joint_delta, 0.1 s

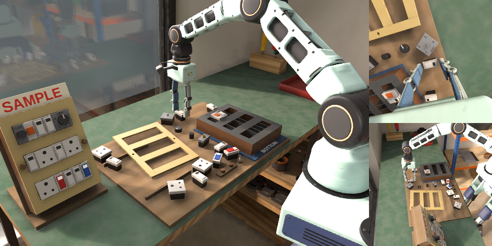R joints 30 58 15 63 -15 62 -88, 621 -245 58, -1 0 -100, 96 -28 -1, 55. Torso joints 385. Base. Camera -5 668 611, 48 -73 -49, -83 -56 2

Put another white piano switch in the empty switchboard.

R500500500500500500500481 B500500500
